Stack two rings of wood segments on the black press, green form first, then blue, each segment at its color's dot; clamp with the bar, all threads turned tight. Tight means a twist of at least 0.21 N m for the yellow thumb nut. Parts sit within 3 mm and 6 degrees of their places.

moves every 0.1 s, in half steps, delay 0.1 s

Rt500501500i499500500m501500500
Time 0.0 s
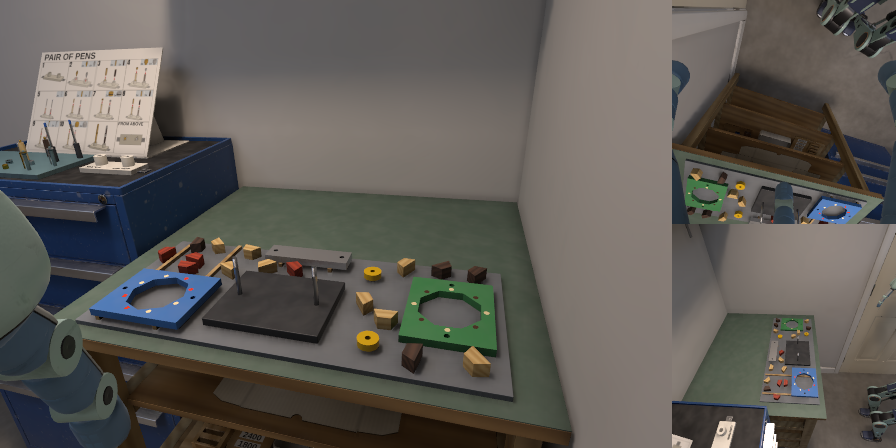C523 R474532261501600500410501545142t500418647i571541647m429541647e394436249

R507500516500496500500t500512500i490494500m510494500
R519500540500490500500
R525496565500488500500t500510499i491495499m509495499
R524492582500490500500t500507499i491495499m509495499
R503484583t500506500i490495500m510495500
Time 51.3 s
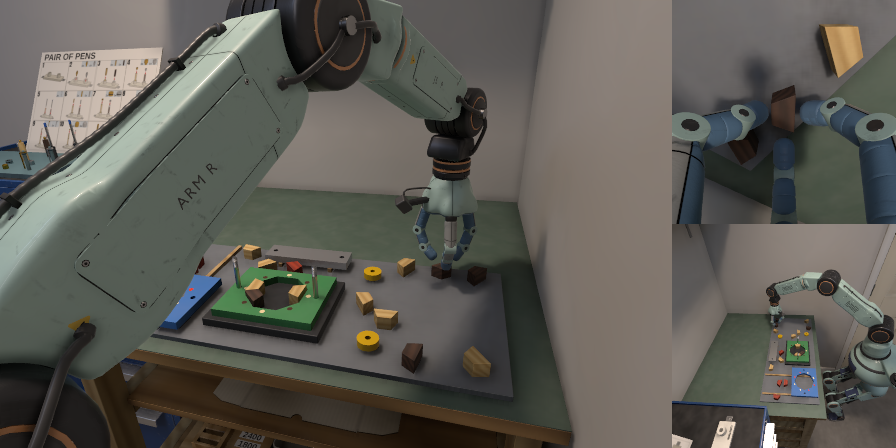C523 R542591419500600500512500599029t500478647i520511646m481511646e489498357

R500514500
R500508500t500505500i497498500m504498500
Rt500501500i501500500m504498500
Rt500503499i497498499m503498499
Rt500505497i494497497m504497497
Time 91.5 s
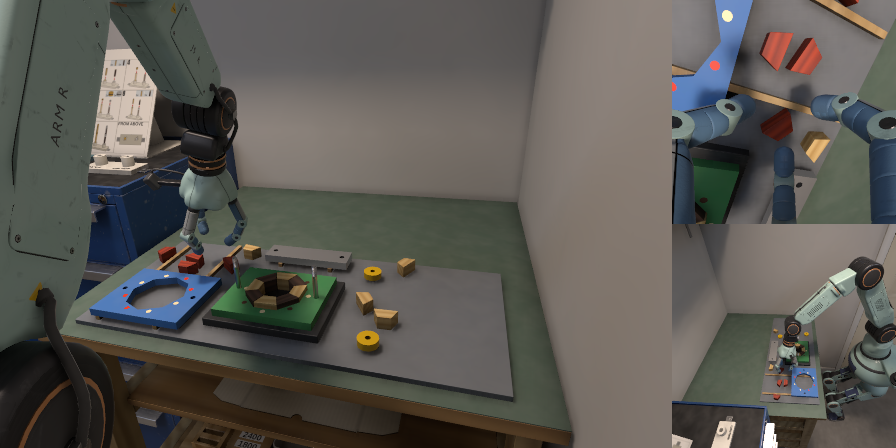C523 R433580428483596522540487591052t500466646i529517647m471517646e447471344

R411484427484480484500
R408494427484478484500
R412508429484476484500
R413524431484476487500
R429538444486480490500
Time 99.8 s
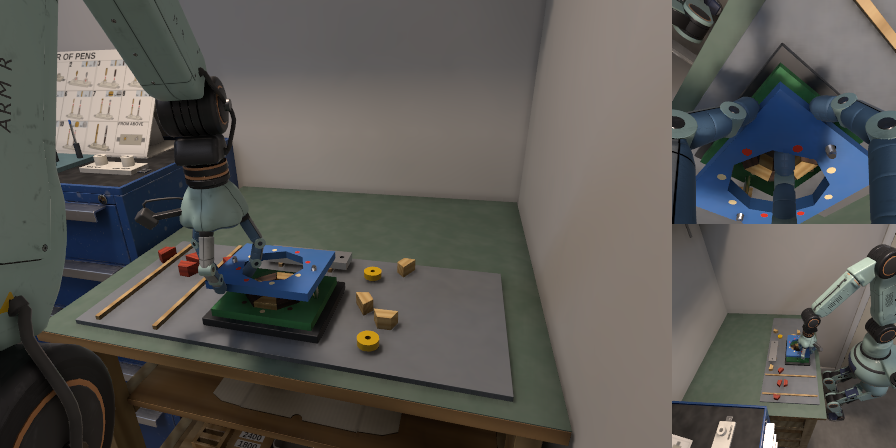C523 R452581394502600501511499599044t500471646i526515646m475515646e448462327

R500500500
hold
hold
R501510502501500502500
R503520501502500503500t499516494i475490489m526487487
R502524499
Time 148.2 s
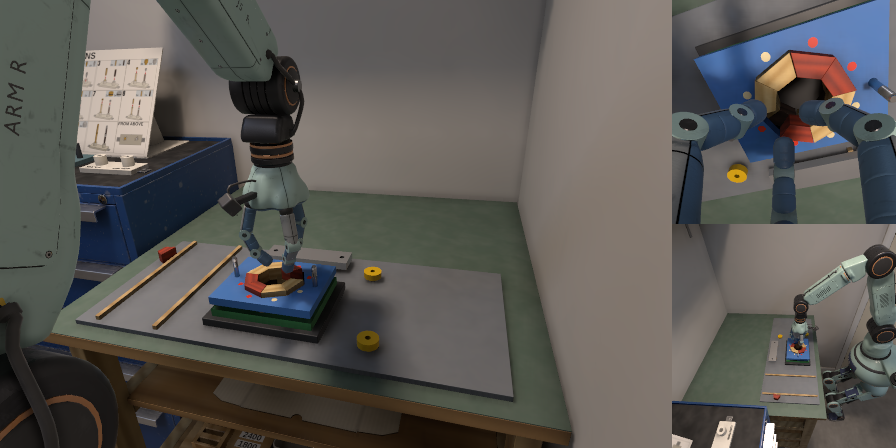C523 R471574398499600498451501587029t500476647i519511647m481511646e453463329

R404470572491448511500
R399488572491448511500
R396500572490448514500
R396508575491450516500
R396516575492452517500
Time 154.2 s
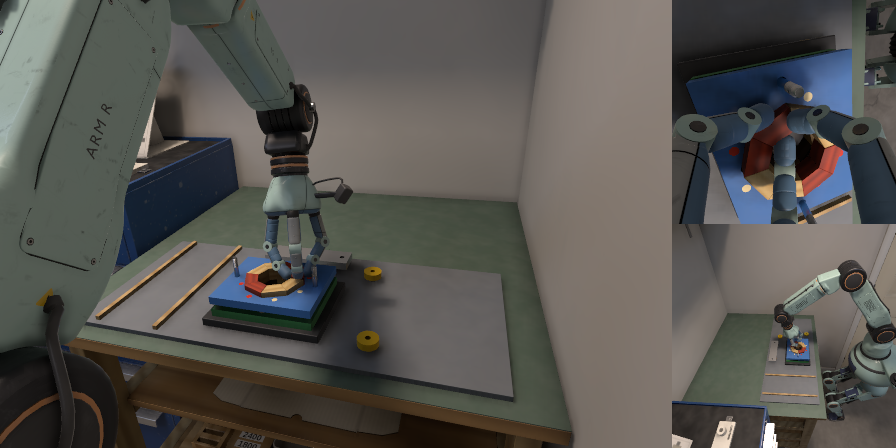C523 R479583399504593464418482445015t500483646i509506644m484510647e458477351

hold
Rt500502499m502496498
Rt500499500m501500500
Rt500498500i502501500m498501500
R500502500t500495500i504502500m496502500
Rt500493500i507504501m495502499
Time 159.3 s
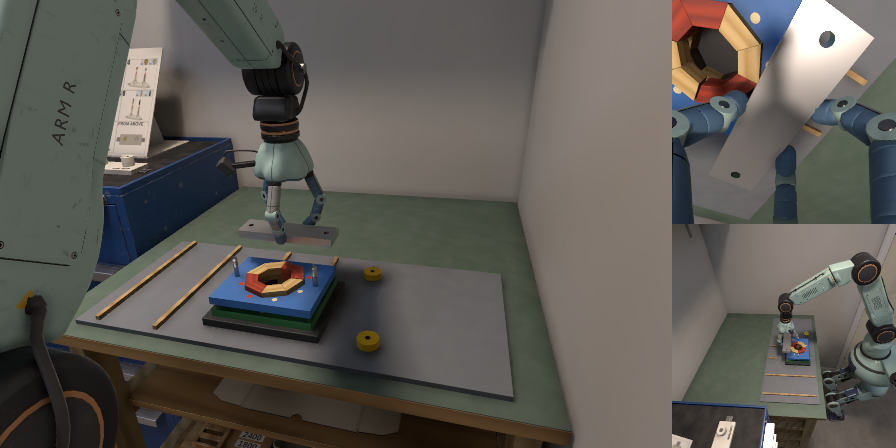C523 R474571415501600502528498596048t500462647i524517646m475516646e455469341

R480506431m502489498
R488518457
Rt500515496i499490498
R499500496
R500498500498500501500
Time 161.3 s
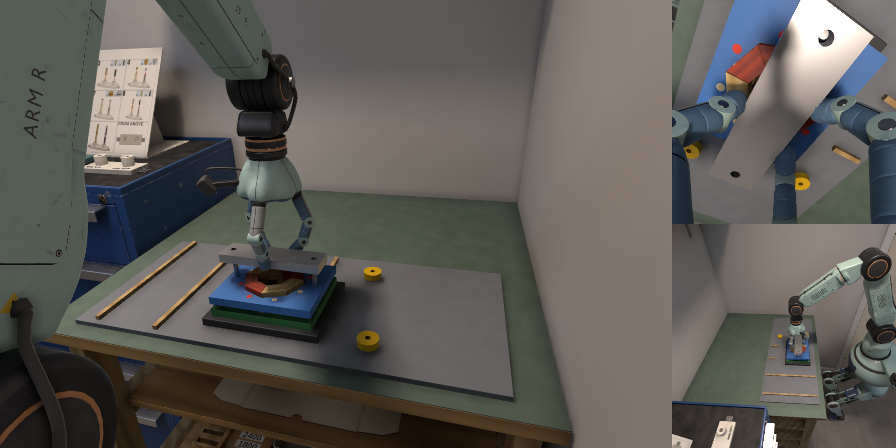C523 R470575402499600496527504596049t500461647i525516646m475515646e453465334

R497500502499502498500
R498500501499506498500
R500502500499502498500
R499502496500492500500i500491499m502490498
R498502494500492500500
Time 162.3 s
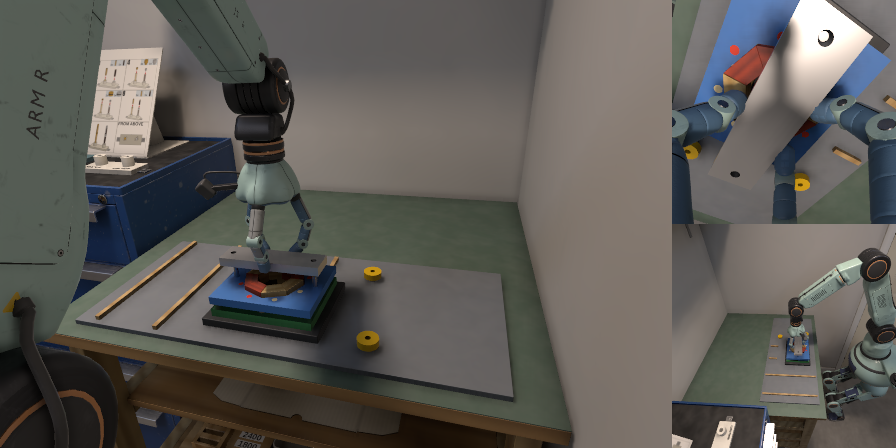C523 R470576402500600496527504596049t500461647i525516646m475515646e453466335

R500506500
R500514500502502499500
R502512499
R502506499
R498504501
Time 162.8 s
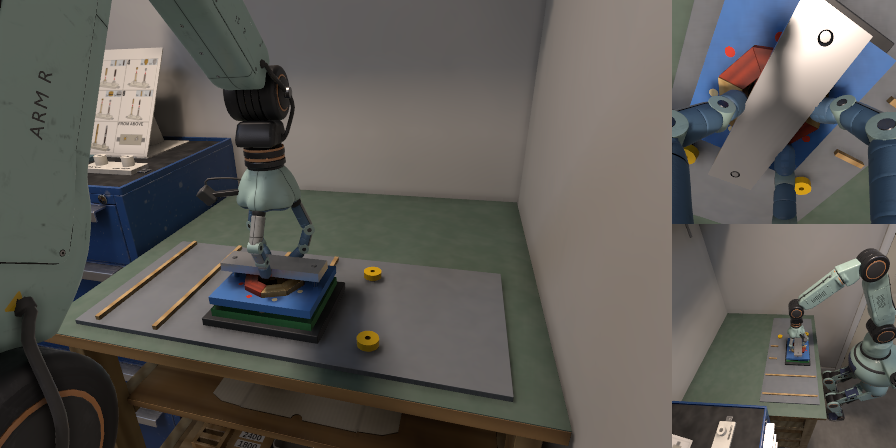C523 R470579402501600496528503596049t500461647i525516646m475515646e453466335

R494502502
R499500498
R505500497
R501500502
R496500505
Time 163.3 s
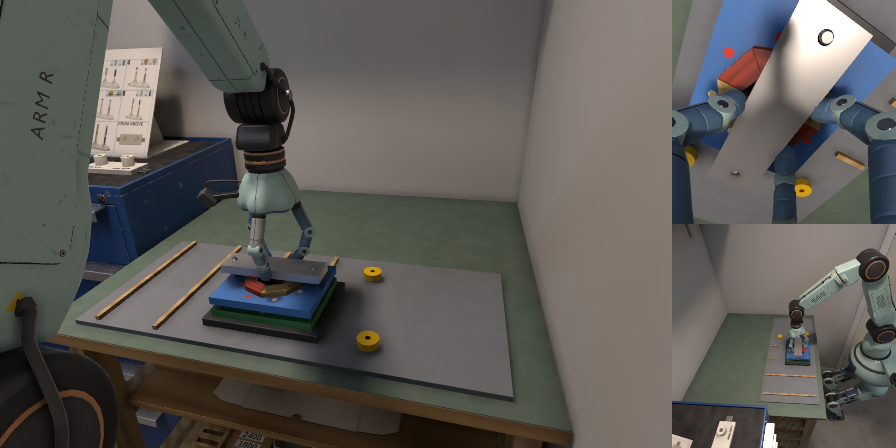C523 R470579402501600496528503596049t500461647i525516646m475515646e453466336

R496500501498498501500
R499500496500496500500
R502500499500502500500
R502500503500508500500
R501502502
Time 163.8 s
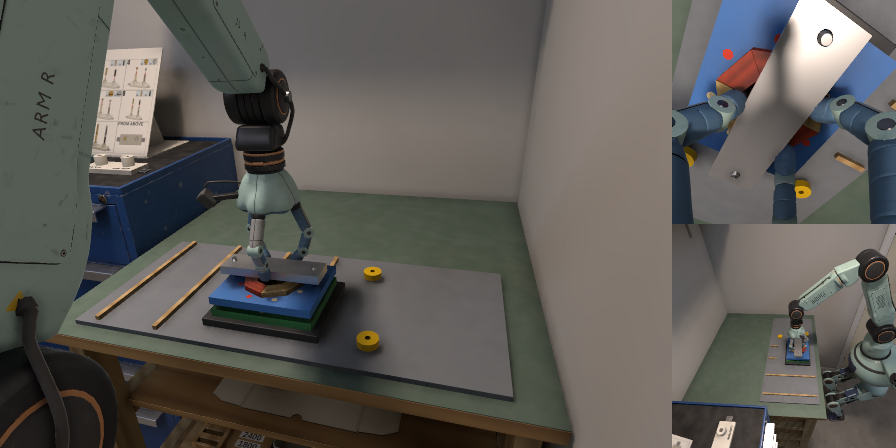C523 R469580402501600496529504596049t500461647i525515646m475515646e453466336

R500504500500498500500
R499504498
R499504498
R500502500
hold
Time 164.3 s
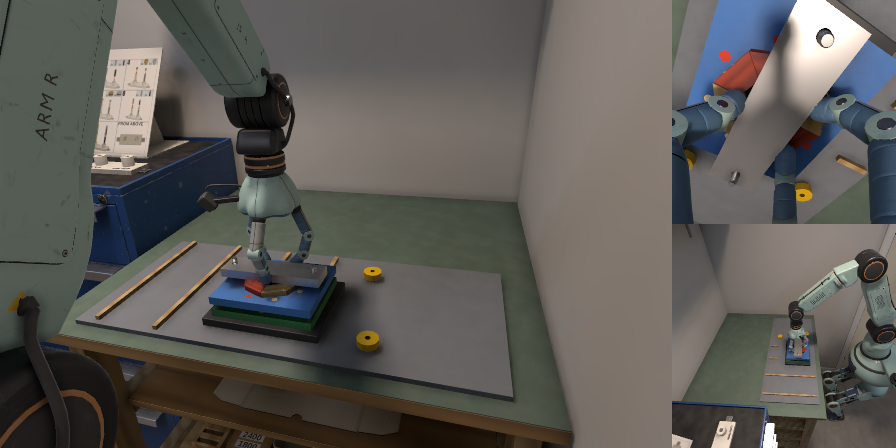C523 R469581402501600496529504596049t500460647i525515646m476515646e453467337

hold
R500500500t500513497i498495499m502495499
Rt500504499i500498499m500498499
Rt500499500i501500500m499500500
Rt500497500i503501500m497501500
Rt500495500i505502500m495502500
Rt500494499i512506500m488505500
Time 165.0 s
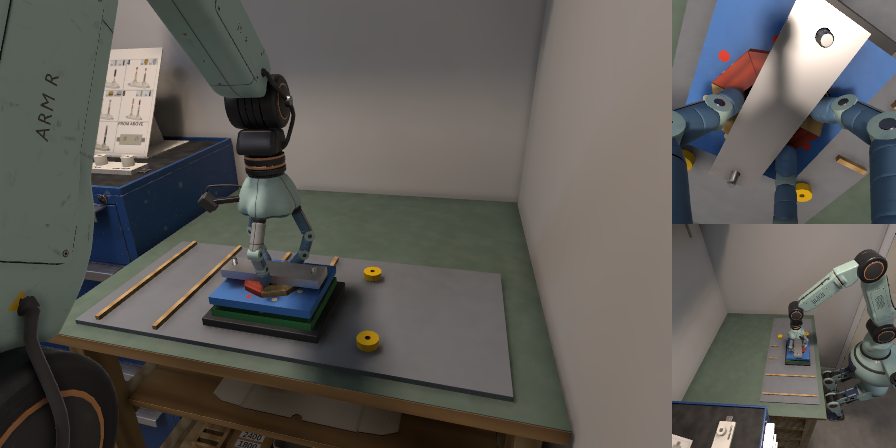C523 R470581403501600496529503596053t500458647i526516646m474517646e454467337

Rt500497499i512505500
Rt500503500i508504501m493503501
R501496502t500504500i504502501
R511474505500496500500i500500501
R527454511500490500500t500506500i495497500m505497500
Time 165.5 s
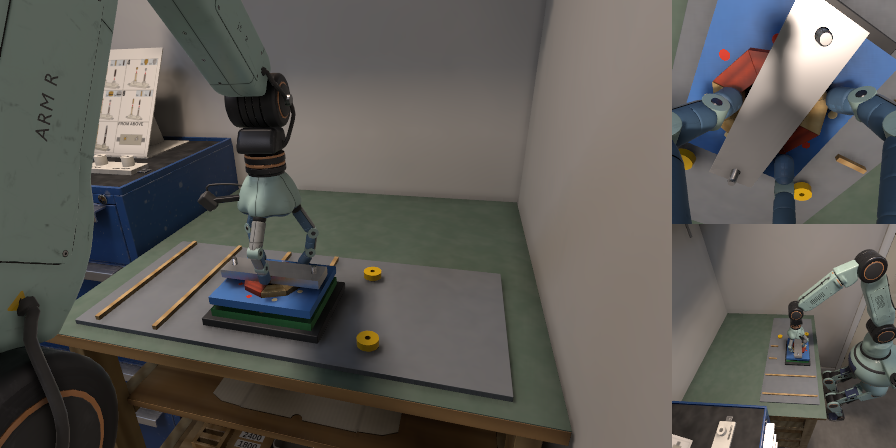C523 R470580403501600496528504596070t500457647i538522647m463521647e454467337

R560460525501480502500t500512500i489494500m510494500
R590482538504468502500t500513500i489494500m511494500
R607504544503462501500t500502499i498499499m502499499
R605520543503462501500t500505498i493496498m507496498
R602538540503462501500t500503500i496498500m503498500
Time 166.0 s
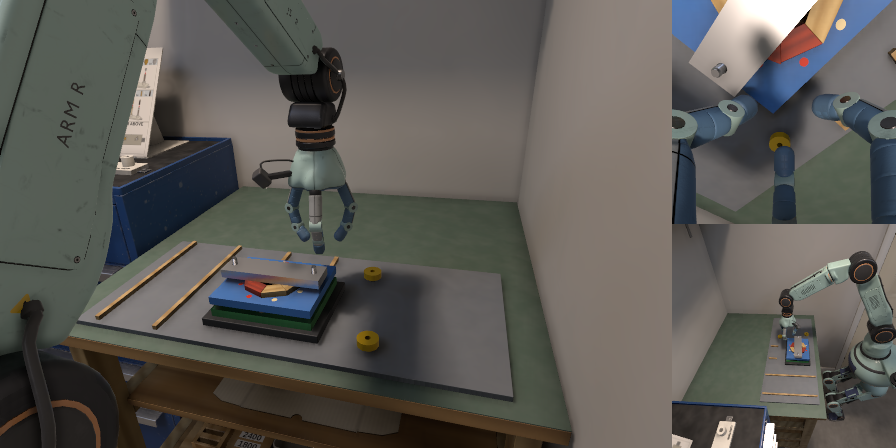C523 R491575411500600498503502600049t500468646i529517646m472516646e459470341

R591550535504464499500t500504499i496497499m504497499
R564554527504474499500t500506499i493496498m507496498
R537552516502484499500t500499500i501500500m499500500
R517532508t500502500i497498500m502499500
R504512502t500498501i502501501m498501501
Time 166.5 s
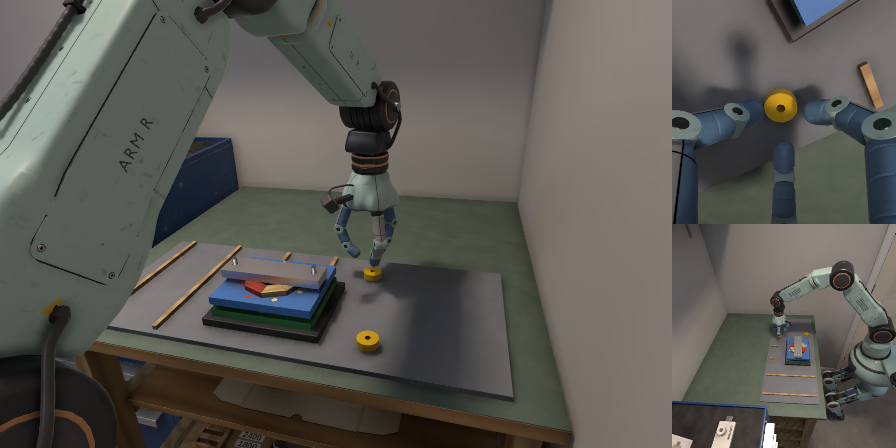C523 R509587419499600499478501598036t500473646i523513645m478513645e471482352

R500502500502500499500t500503499i497498499m503498499
Rt500499501i502501501m498501501
R500502500
R499518498
R501534497502500499500
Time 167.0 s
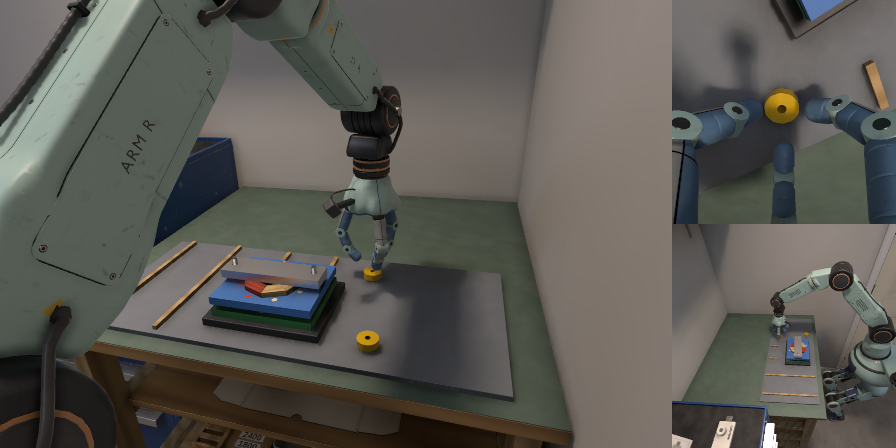C523 R509588419500600500478500598038t500472646i523513646m477513646e472483353

R502536499
R500526500t500505500i496498500m504498500
R500514500
R500506500t500505500i496498500m504498500
Rt500505500i496498500m504498500
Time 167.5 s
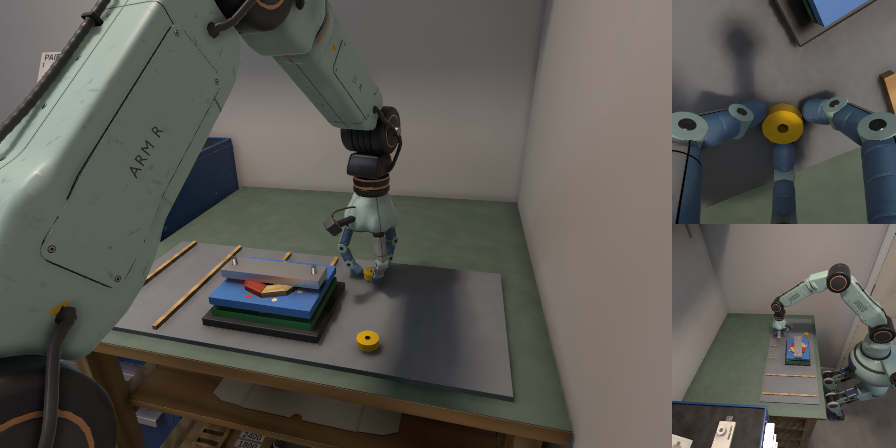C523 R509595419500600501478499598032t500476647i521512646m479512646e473485355

Rt500501500i496498500m504498500
Rt500503498i497498498m504498498
Rt500507497i493496496m508495496
R500496500t500508496i491495495m509494495
R499468498
R498438497500494500500t500507497i492495497
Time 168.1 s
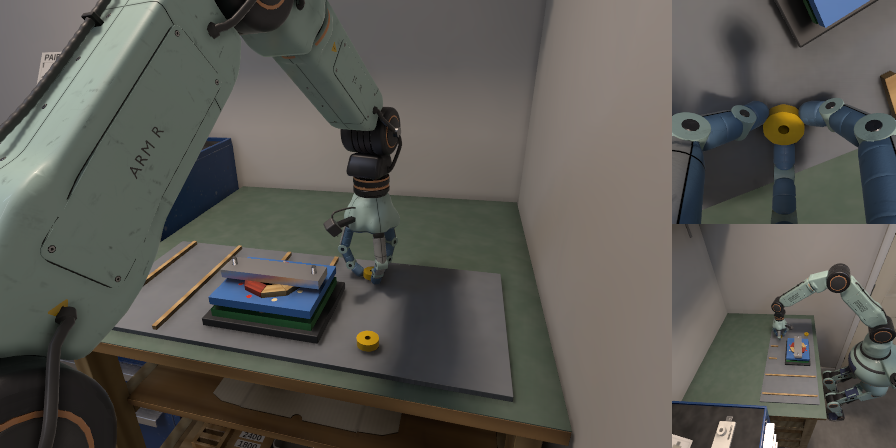C523 R509595419500600501478499598027t500478646i519511646m481511646e473485355

R488418489500468500500
R478416478500440500500
R470430470500420500500
R466448467498412501500t500508497i490494495m511494495
R466464467498410501500t500509496i489493494m512493494
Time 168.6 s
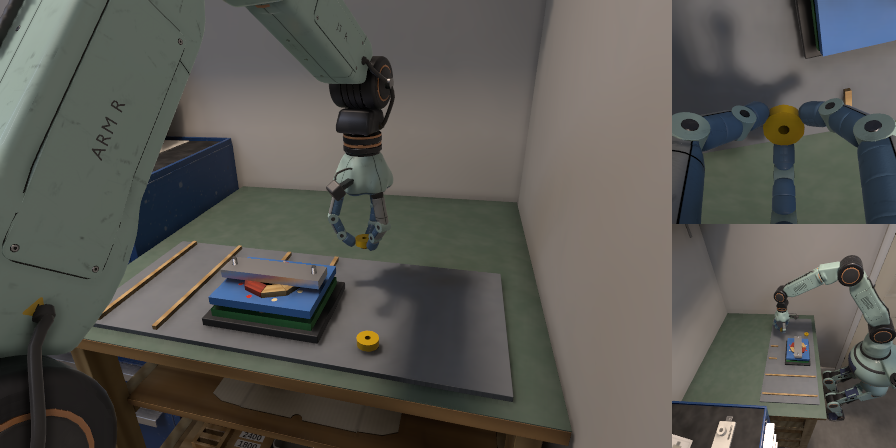C523 R505576414501600501441499581027t500479646i518511646m481511646e467475345

R465472466500408500500t500510496i488493494m513493494
R465476466500408500500i489493495
R465480466498408501500
R465488466498408501500
R466494467500408500500
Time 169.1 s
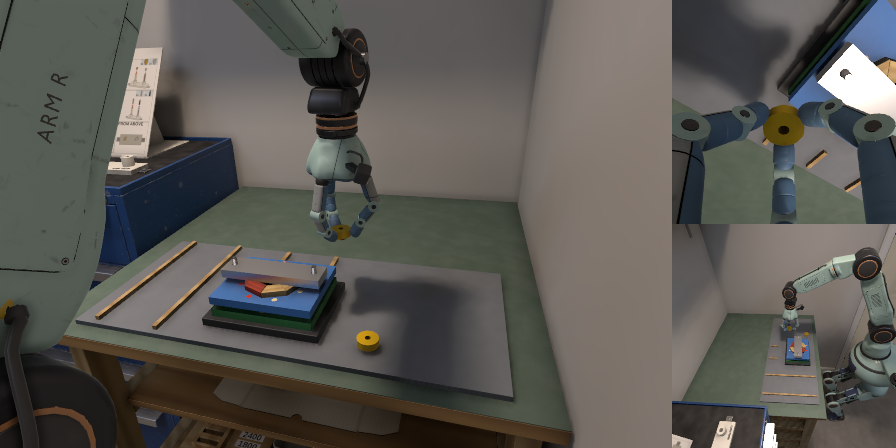C523 R495568405500600501400500507027t500479646i518511646m481511646e460467335

R466498467500408500500
R469506468500414500500
R475518473498430501500
R483524482498450501500
R490518492501474502500
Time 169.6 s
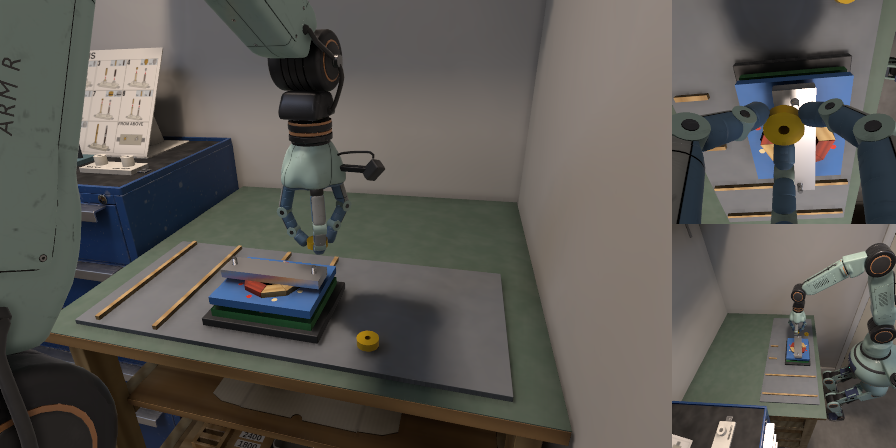C523 R487569396500600501425500433027t500479646i518511646m481511646e455463328

hold
R499500498500500500500t500506498i493495497m508495496
hold
hold
R503502498
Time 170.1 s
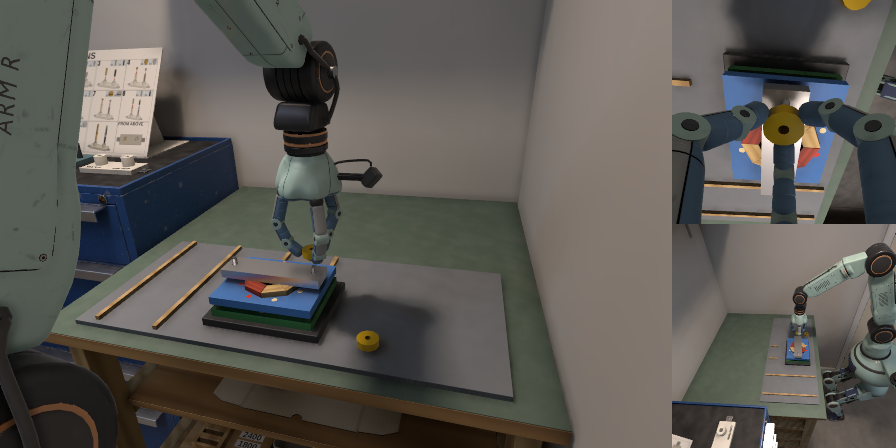C523 R485571395500600501434500425027t500478646i518511646m481511646e455463327

R504506495
R502508496499500498500
R500508500
R500510500
R500512500
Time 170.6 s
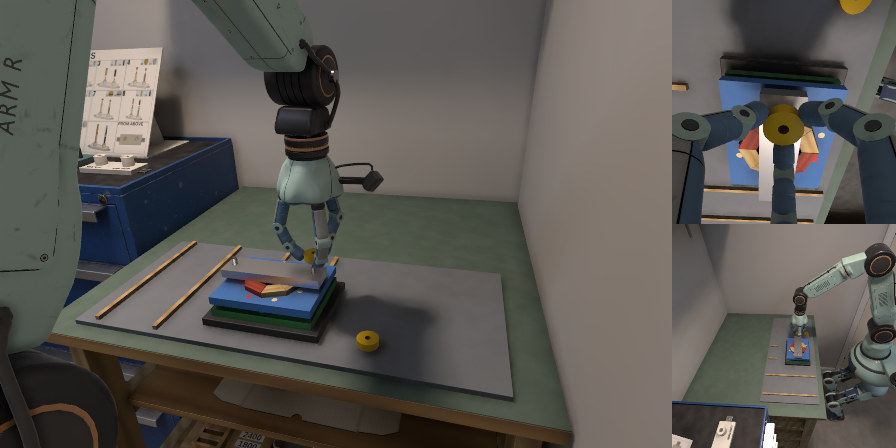C523 R486573394500600500434500425027t500478646i518510646m481511646e455463328

R500510500
R500508500
R500510500t500508497i491494496m509495496
R500512500500508500500t500509496i490494495m510494496
R500510500500550500500t500511496i488493495m511493496
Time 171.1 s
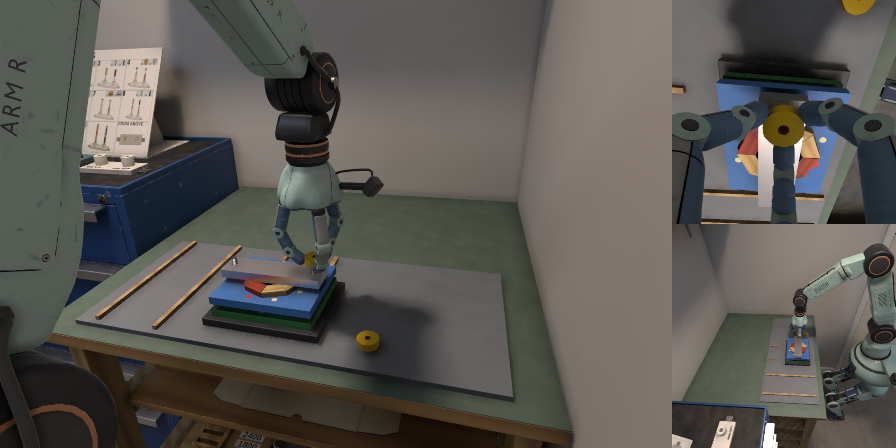C523 R486575394500600501434501425027t500478646i519510646m482510645e456463329

R500510500498594501500i488493494
R500510500498612501500m510493496
R499508503499618498500t500510496
R501508502499620498500
R502504499500616500500
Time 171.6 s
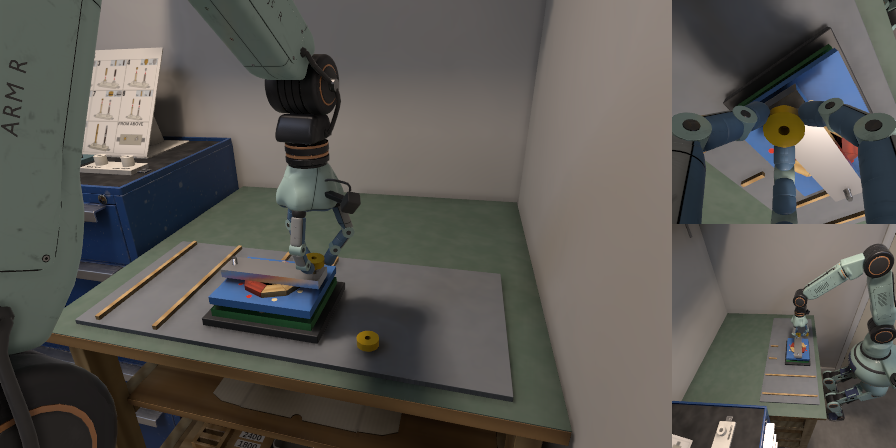C523 R486576394500600500400500496026t500479646i518511645m481511646e456463329

R502500499500616500500m512492494
R503500501499616498500
R503500501499616498500
R503498501500616500500
R503498501500618500500
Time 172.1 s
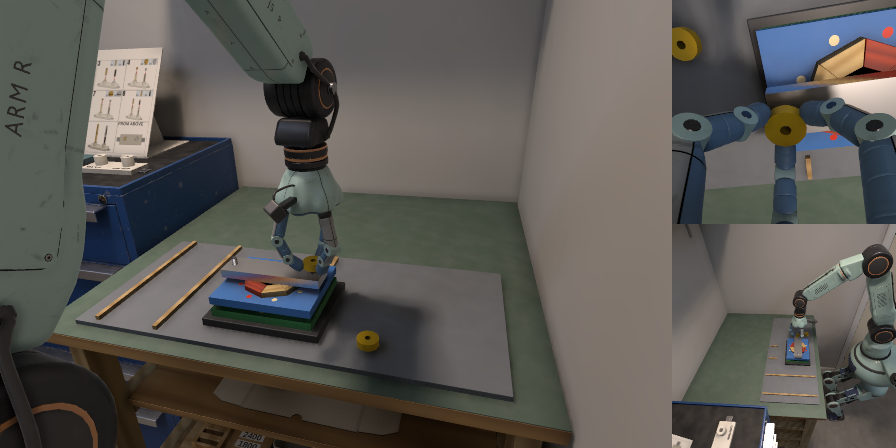C523 R486576394501600500451500587026t500480646i519511646m482512646e456464330

R503500501500618500500
R503500501499618498500
R502498499499616498500i486493494m510491495
R502498499502616499500
R503500501502616499500
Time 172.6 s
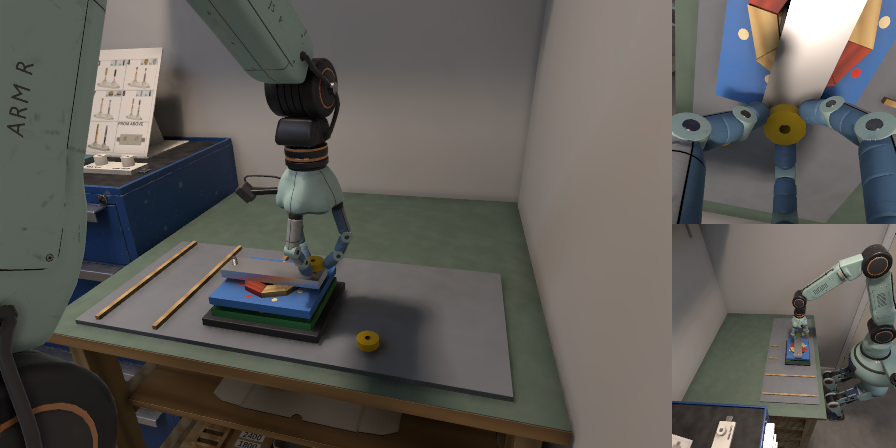C523 R485576394500600499557501582026t500479646i520510646m483511646e456464330

R503500501499618498500
R503498501499616498500
R502500499499618498500
R502500499500616500500i488495495
R502498499502616499500
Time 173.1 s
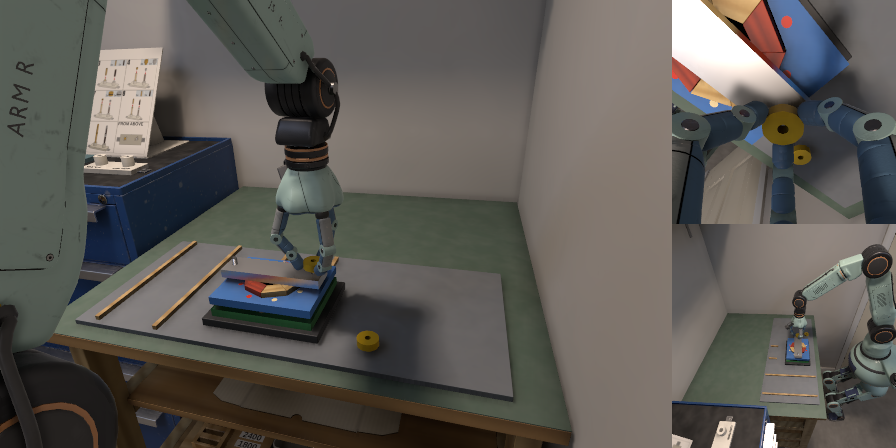C523 R485576394500600499599500486026t500478646i519510646m482510646e456464330

R502500499501616497500
R502500499499618498500
R503498501500618500500
R503500501500616500500
R502500499499610498500i490493495m513494494
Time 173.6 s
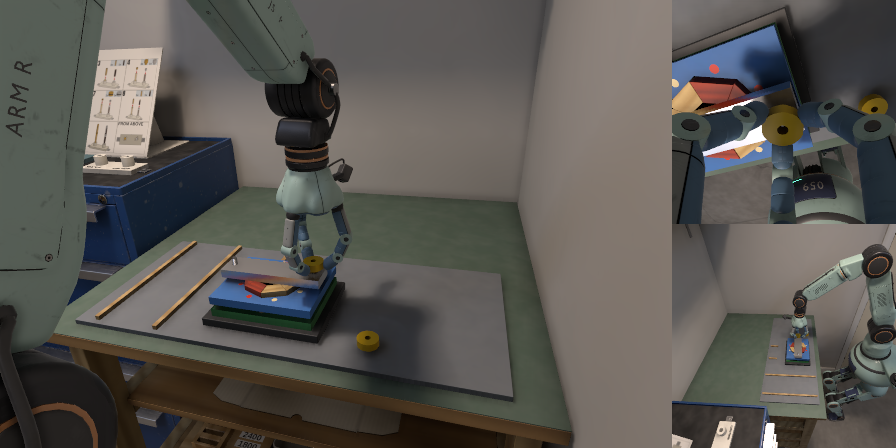C523 R485576394500600500532501405026t500478646i517510645m481509646e456464330

R502500499499570498500
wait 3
Rt500505498i495496498m507497497
Rt500499500i499500500m501500500
Rt500498500i502501500m498501500
Rt500496500i503502500m497502500
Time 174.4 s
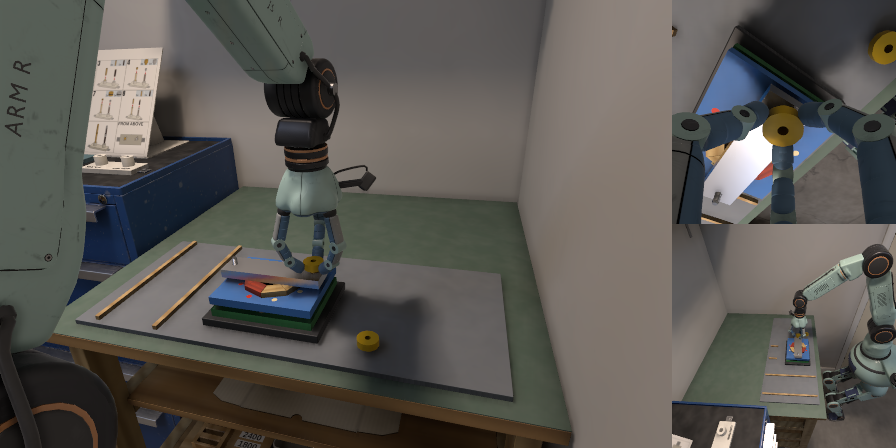C523 R486576394500600501480501402028t500478646i518511646m480510647e456464329

hold
Ri502501500
Ri502501500m499501500
hold
R498500501498476501500t500499500i502501500
R496500501499432503500i502500501m500501500
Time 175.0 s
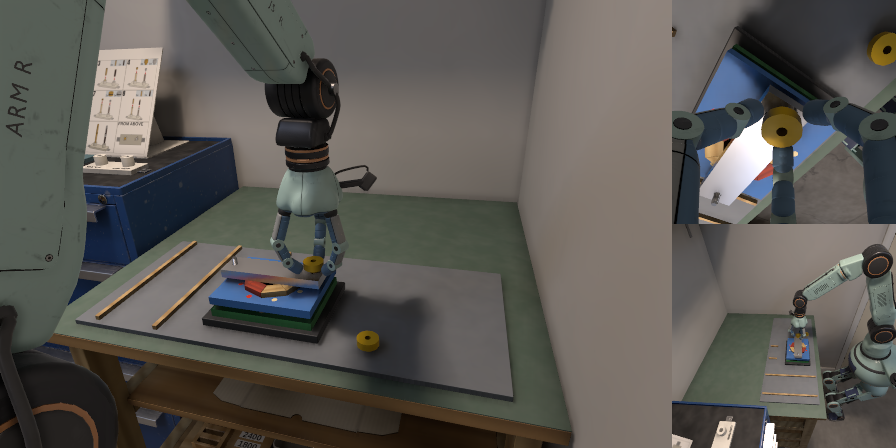C523 R486576394500600500481500402036t500474646i521513646m477512647e456464329

R496502501501402502500
R499502498500392500500
R500500500500390500500
R501500502501392502500
R500500500501392502500
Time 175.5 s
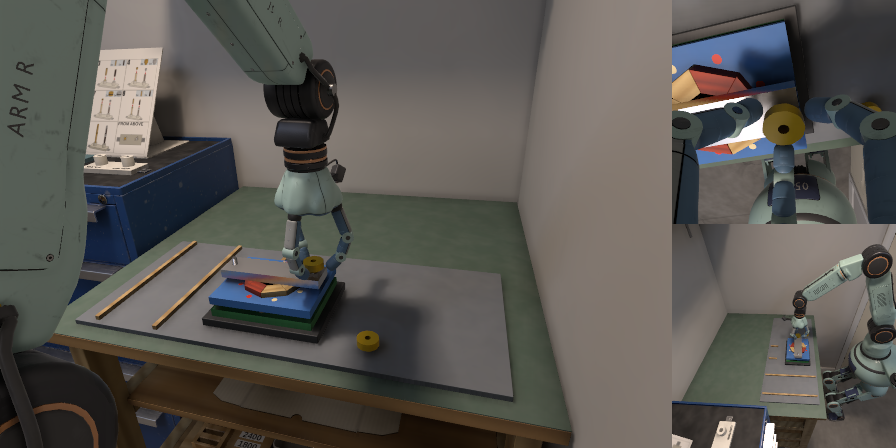C523 R485577394500600499562499421038t500473646i523513647m477513647e456464330

R500500500501392502500
R500500500501392502500
R500500500500392500500
R500500500500392500500
R500500500501392502500
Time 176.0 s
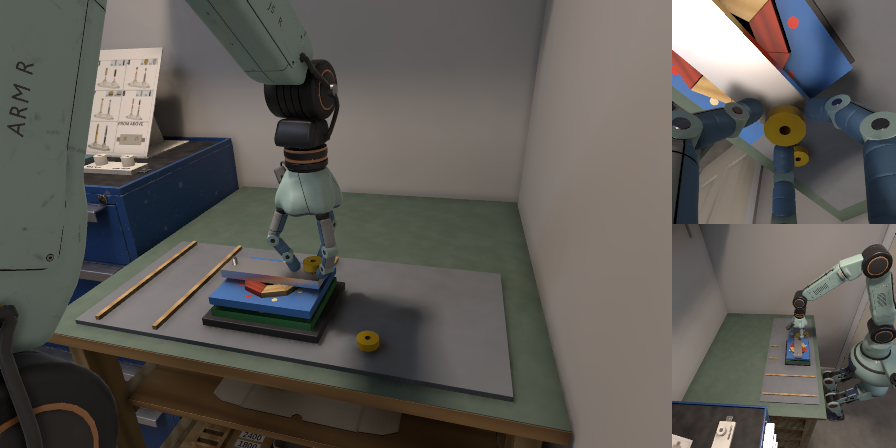C523 R485577394500600500599500513038t500473646i523513647m477513647e456464330

R500500500501394502500
R500500500500394500500
R500500500500392500500
R500500500500392500500
R500500500500392500500
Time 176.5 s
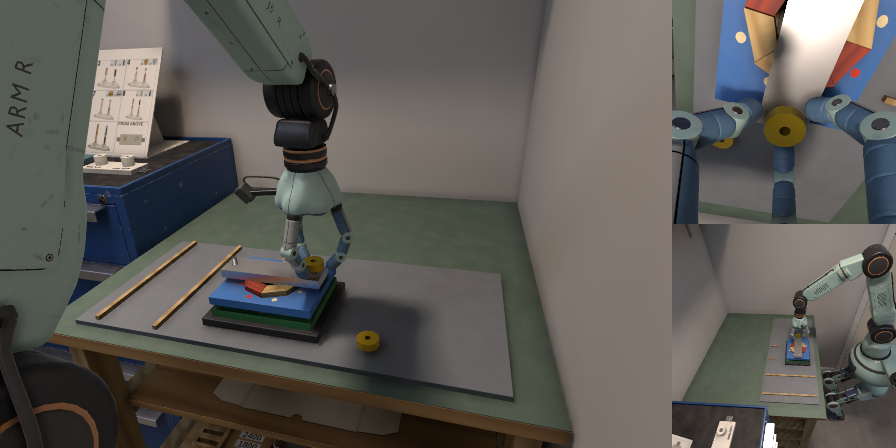C523 R485577394500600500540500591038t500473646i523513647m477513647e456464330

R500500500500392500500
R500500500498390501500
R500500500498392501500
R500500500501392502500
R500500500501392502500
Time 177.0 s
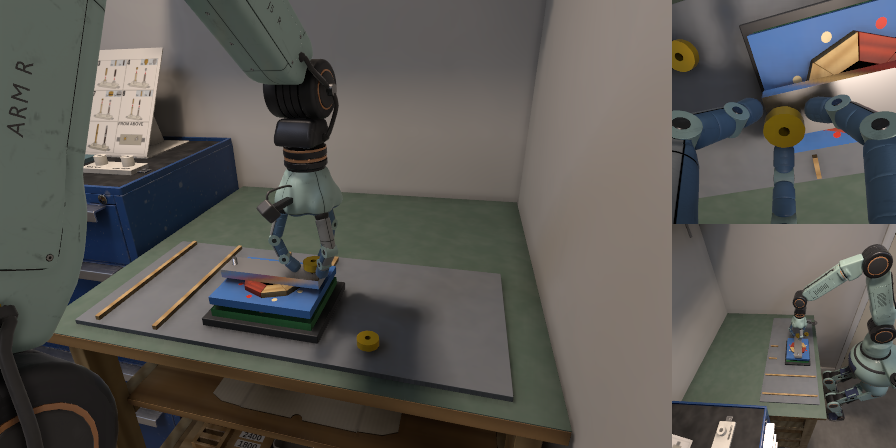C523 R485577394500600500442500581038t500473646i523513647m477513647e456464330

R500500500500392500500
R500500500500392500500
R500500500501392502500
R500500500501392502500
R500500500500392500500t500504500i495498500m504497500
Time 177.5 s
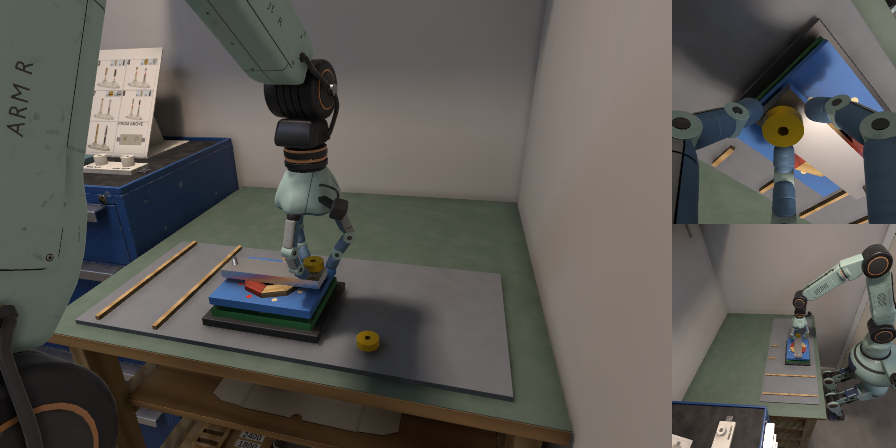C523 R485577394500600500400500491038t500473646i523513647m477513647e456464330

R500500500500392500500
R500500500501416502500t500504501i495497500m505497500
R500500500501460502500i496498500m504498500
Rt500503499i495497498m505498498
Rt500507496i490494495m510495495
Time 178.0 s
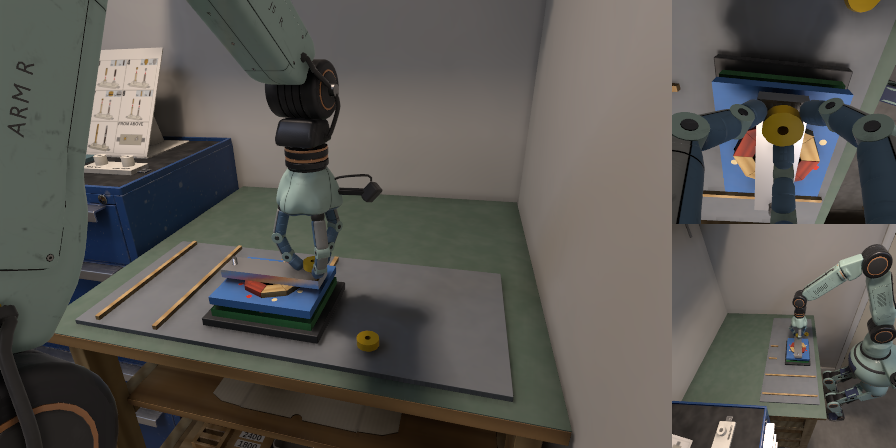C523 R485577394499600500436499423029t500477647i519511647m481511647e456464330

Rt500510495i487492493m513493493
R500500500501528497500
R500498500501574497500
R500498500500606500500
R500500500500616500500
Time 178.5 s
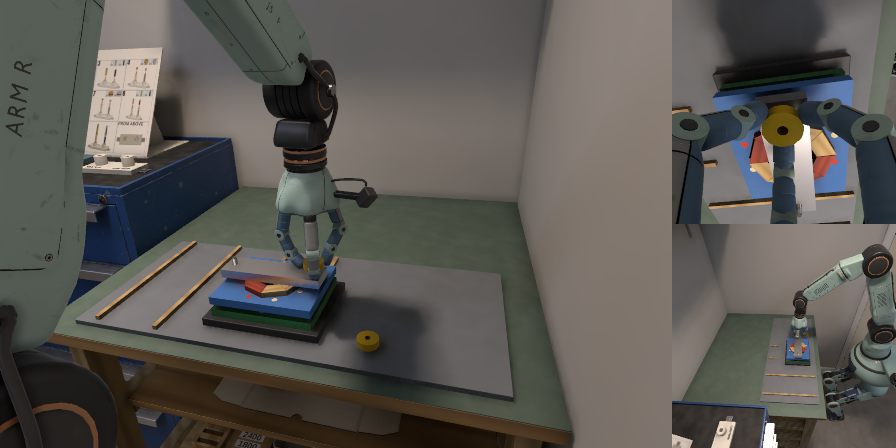C523 R485577394500600500413500451026t500478646i518510646m482510646e456464330

R500498500500616500500
R502498499500618500500
R502500499499616498500
R501498497497616499500
R499498498500616500500
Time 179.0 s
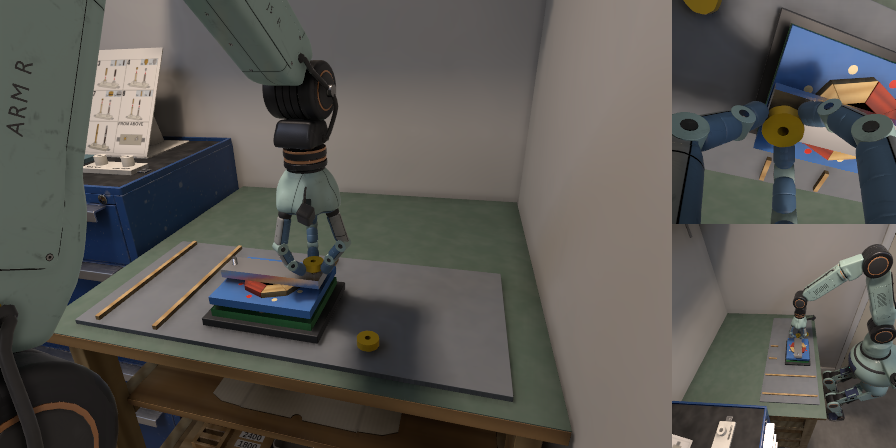C523 R485577394501600500417500556026t500478646i518510646m482510646e456464330

R501500497500618500500
R501498497500618500500
R499498498497616499500
R499498498497616499500m511491494
R499498498500618500500
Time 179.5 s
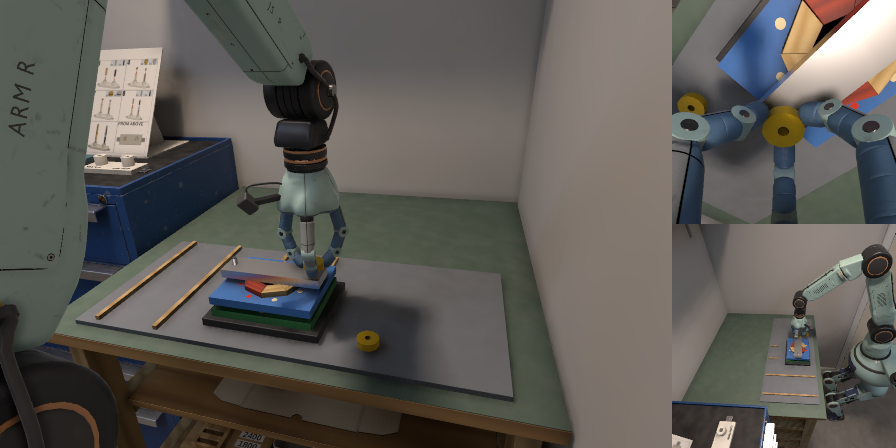C523 R485577395500600500514500599026t500478646i518511646m482511646e456464330

R499498498500618500500
R499498498500618500500
R499498498499616498500
R498498497499616498500
R499498498500618500500
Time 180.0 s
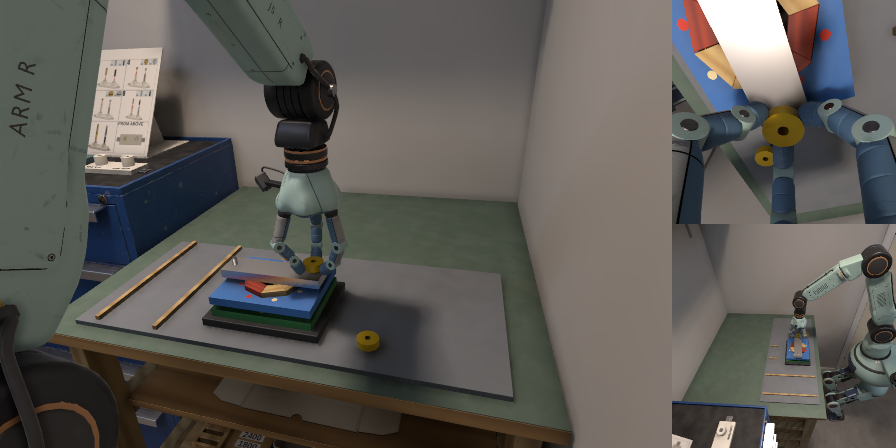C523 R485577395501600500595500532026t500478646i518511646m482510646e456464330

R499498498500618500500
R499498498500616500500
R497498499500616500500
R497498499500616500500
R497498499500618500500
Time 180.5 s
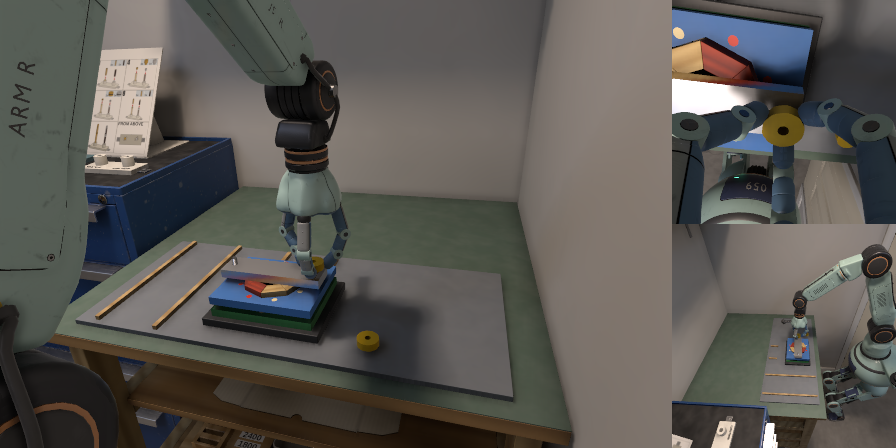C523 R485577394500600500570500429026t500478646i518510646m482510646e456464330

R497498499500618500500t500504498i493496497m506496497
R498498501499618498500t500501500i499500500m500500501
R500498500499590498500t500498500i502501500m498501500
R500500500500544500500t500497500i503502500m497502500
Rm497501499
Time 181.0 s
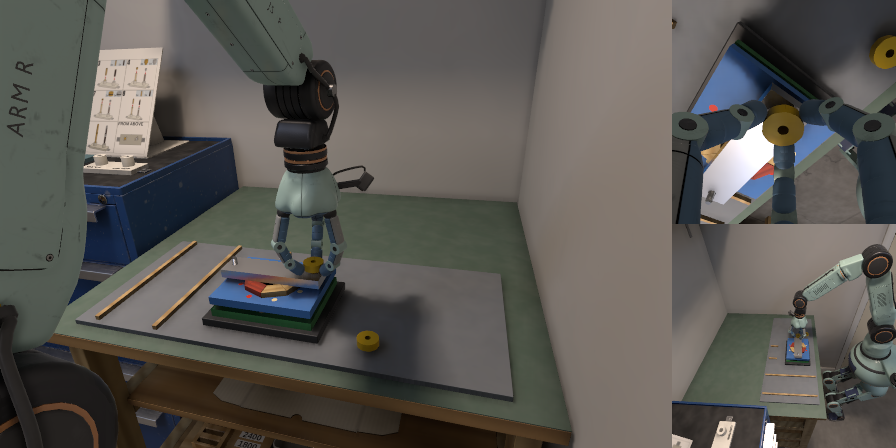C523 R485577394500600500482500402030t500476646i520511647m481511647e456464330

hold
Ri502502500m498501500
R500500500500474500500t500499500
R500500500500426500500
R500500500500392500500i501500500
R500500500501384502500
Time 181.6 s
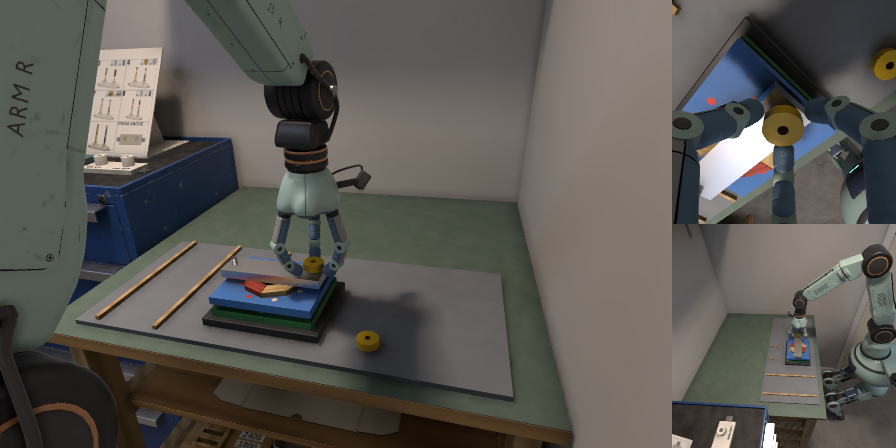C523 R485577394500600500507500400036t500474646i523514647m478513646e456464330

R500500500499384503500
R500500500500384500500
R500500500500382500500
R500498500501382502500
R500500500501384502500
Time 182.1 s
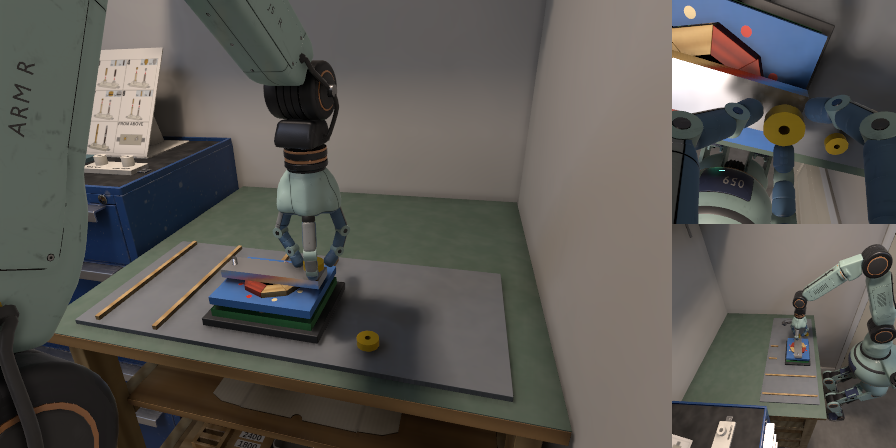C523 R485577394500600500593500462037t500473646i523513647m478513646e456464330

R500500500501384502500
R500500500500384500500
R500500500500384500500
R500500500500382500500
R500500500501382502500
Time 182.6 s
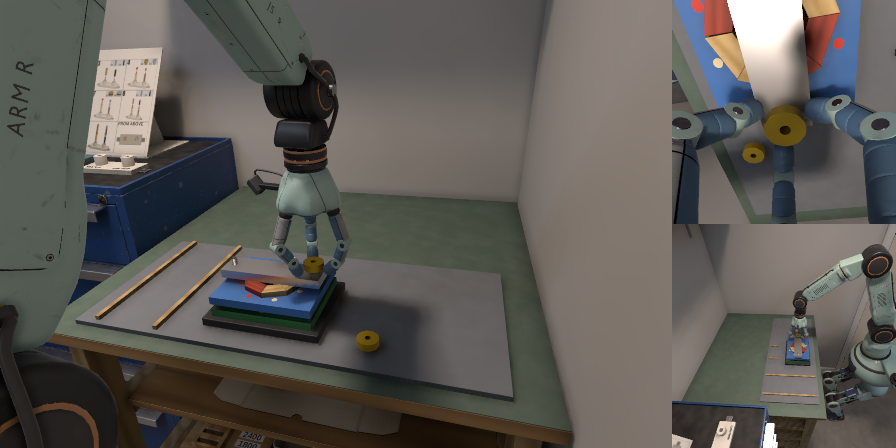C523 R485577394500600500576500565037t500473646i523513647m478513646e456464330

R500500500499384503500
R500500500500384500500
R500500500500384500500
R500500500500384500500
R500500500500384500500
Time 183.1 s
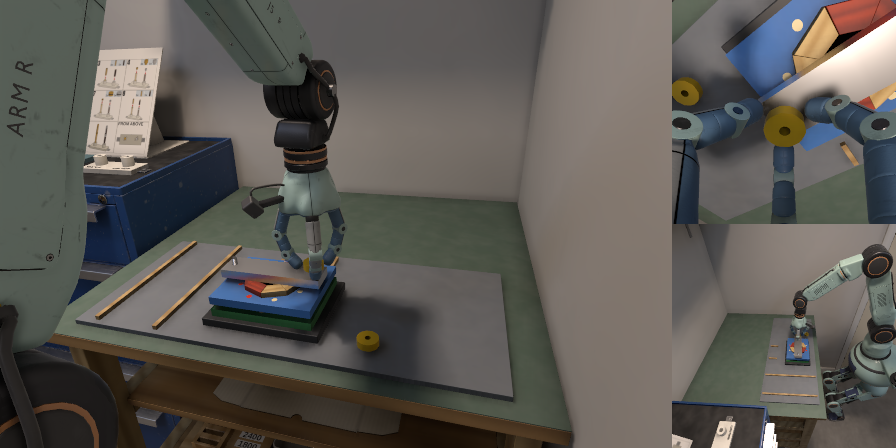C523 R485577394500600500474500597037t500473646i523513647m478513646e456464330

R500500500501384502500
R500500500501384502500
R500500500500384500500
R500500500500384500500
R500500500500384500500
